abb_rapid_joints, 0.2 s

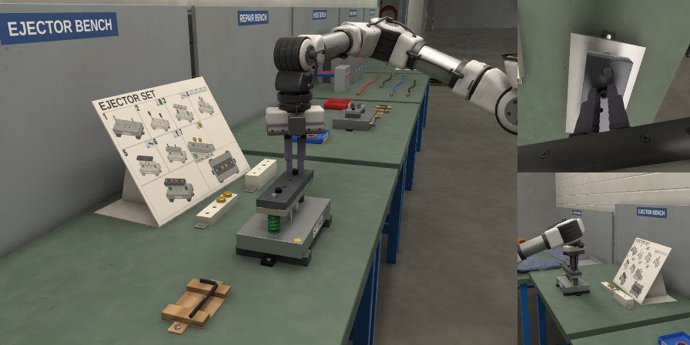R joints 9 111 -90 99 -68 87 143, 611 343 135, -1 0 -100, -81 -59 1, 12. Torso joints 613. Base. Camera 158 1130 435, 54 -78 -32, -83 -56 -2
MoveAbsJ [8.7,111.5,-90.0,98.7,-68.1,87.0,143.0], vmax, fine, tool0;
g_MoveTo 11.8;
Set_torso [613.5];
Set_base [0.0,0.0,0.0];

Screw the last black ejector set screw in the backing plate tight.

MoveAbsJ [8.7,113.6,-91.9,98.7,-66.1,84.8,160.7], vmax, fine, tool0;
g_MoveTo 0.0;
Set_base [0.0,0.2,0.0];
